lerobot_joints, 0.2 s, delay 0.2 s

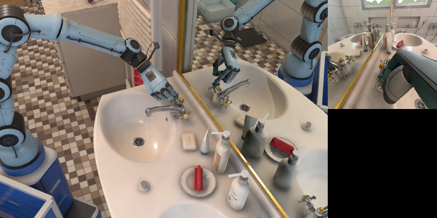R joints 47 8 14 100 112 -47 -31, 618 -604 939, 32 -50 -81, -76 -64 9, 0, tips 25 52 96, 20 59 149, 7 52 88, -12 48 79, -26 46 71. Camera -301 -926 1822, 66 26 -71, 38 -93 0
{"j1.pos": 46.8, "j2.pos": 7.7, "j3.pos": 13.7, "j4.pos": 100.3, "j5.pos": 111.9, "j6.pos": -47.5, "j7.pos": -31.4, "grip.pos": 0, "thumb_x.pos": 24.8, "thumb_y.pos": 52.2, "thumb_z.pos": 95.6, "index_x.pos": 20.1, "index_y.pos": 58.7, "index_z.pos": 148.8, "middle_x.pos": 6.9, "middle_y.pos": 51.8, "middle_z.pos": 88.1, "ring_x.pos": -11.6, "ring_y.pos": 47.9, "ring_z.pos": 78.8, "little_x.pos": -26.2, "little_y.pos": 46.0, "little_z.pos": 71.2}

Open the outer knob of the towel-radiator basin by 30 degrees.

{"j1.pos": 46.7, "j2.pos": 8.2, "j3.pos": 13.8, "j4.pos": 99.9, "j5.pos": 111.8, "j6.pos": -47.2, "j7.pos": -31.1, "grip.pos": 0, "thumb_x.pos": 25.3, "thumb_y.pos": 52.7, "thumb_z.pos": 96.1, "index_x.pos": 20.1, "index_y.pos": 56.8, "index_z.pos": 147.8, "middle_x.pos": 6.9, "middle_y.pos": 51.8, "middle_z.pos": 88.0, "ring_x.pos": -11.6, "ring_y.pos": 47.9, "ring_z.pos": 78.9, "little_x.pos": -26.2, "little_y.pos": 46.0, "little_z.pos": 71.1}
